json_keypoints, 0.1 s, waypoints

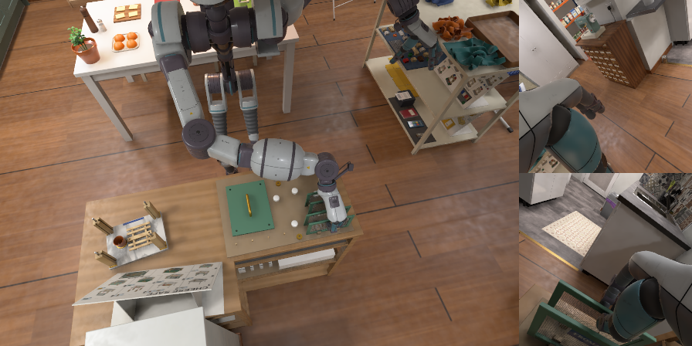R 766 344 118, 0 0 -100, 100 9 0, 2, tips 21 47 153, 29 69 153, 6 69 152. L 267 739 409, 0 1 -100, -38 -92 -1, 119, tips 22 14 152, 30 -130 154, 6 -130 154. Base. Camera 1173 57 1210, -52 3 -86, 12 99 -4
{"right": {"points": [765.3, 343.9, 238.5, 754.9, 342.8, 118.4, 776.4, 344.8, 118.5], "thumb": [21.0, 47.1, 152.9], "index": [29.3, 69.1, 153.2], "middle": [6.0, 68.9, 152.2]}, "left": {"points": [267.3, 738.0, 529.1, 240.5, 675.0, 408.5, 293.3, 803.6, 409.7], "thumb": [21.5, 13.6, 151.9], "index": [29.9, -129.6, 153.6], "middle": [5.8, -130.1, 154.5]}, "base": [0.0, 0.0, 0.000]}

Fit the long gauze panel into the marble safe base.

{"right": {"points": [765.4, 344.3, 257.7, 755.9, 343.2, 137.6, 775.8, 344.8, 137.7], "thumb": [22.3, 56.9, 150.1], "index": [29.1, 64.3, 151.4], "middle": [5.9, 64.7, 149.9]}, "left": {"points": [266.3, 737.9, 529.4, 239.9, 674.5, 408.9, 292.9, 803.0, 409.9]}, "base": [0.1, 0.4, -0.001]}
